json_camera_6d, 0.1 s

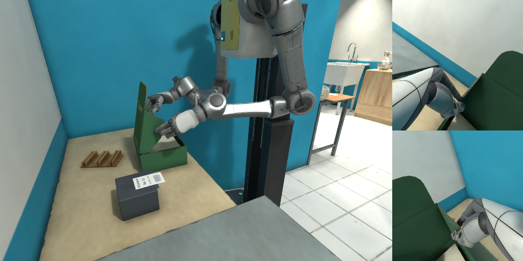R -219 -72 938, -38 82 -42, -88 -18 44, 0, tips 17 44 133, 18 62 136, 7 48 68, -11 47 60. L -139 -2 776, -82 33 47, 35 -36 87, 0, tips 16 -38 135, 17 -58 136, 7 -48 67, -12 -47 60. Base. Camera 467, -2 -92 -38
{"right": {"position": [-0.219, -0.072, 0.938], "rotation": [-0.289, -0.540, -0.791, -0.880, -0.177, 0.442], "gripper": 0.000, "thumb": [0.017, 0.044, 0.133], "index": [0.018, 0.062, 0.136], "middle": [0.007, 0.048, 0.068], "ring": [-0.011, 0.047, 0.060]}, "left": {"position": [-0.139, -0.002, 0.776], "rotation": [-0.457, -0.872, -0.177, 0.347, -0.358, 0.867], "gripper": 0.000, "thumb": [0.016, -0.038, 0.135], "index": [0.017, -0.058, 0.136], "middle": [0.007, -0.048, 0.067], "ring": [-0.012, -0.047, 0.060]}, "base": [0.000, 0.000, 0.000]}

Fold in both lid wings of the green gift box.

{"right": {"position": [-0.218, -0.065, 0.933], "rotation": [-0.288, -0.541, -0.790, -0.888, -0.159, 0.432], "gripper": 0.000, "thumb": [0.017, 0.052, 0.130], "index": [0.020, 0.044, 0.130], "middle": [0.007, 0.048, 0.068], "ring": [-0.011, 0.047, 0.060]}, "left": {"position": [-0.142, -0.001, 0.780], "rotation": [-0.457, -0.872, -0.177, 0.365, -0.365, 0.856], "gripper": 0.000, "thumb": [0.018, -0.055, 0.129], "index": [0.021, -0.042, 0.130], "middle": [0.007, -0.048, 0.067], "ring": [-0.012, -0.047, 0.060]}, "base": [0.000, 0.000, 0.000]}
